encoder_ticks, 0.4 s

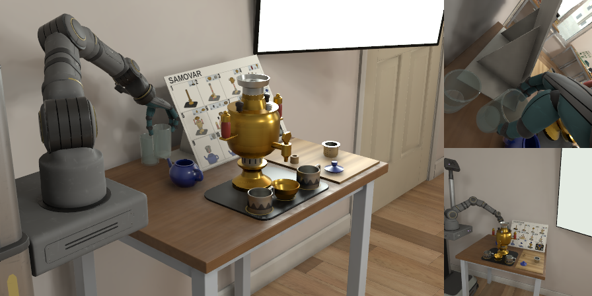R joints -60 54 -35 79 -6 32 63, 553 277 130, 0 0 -100, 96 -27 0, 51, tips 13 8 104, 20 71 105, 5 71 105. Torso joints 567. Base. Camera -635 -1058 730, 69 64 -35, 68 -74 -1
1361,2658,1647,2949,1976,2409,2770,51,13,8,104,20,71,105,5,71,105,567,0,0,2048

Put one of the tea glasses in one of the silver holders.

1266,2413,1600,3122,1904,2437,2697,36,13,18,104,19,67,105,5,65,104,567,0,0,2048
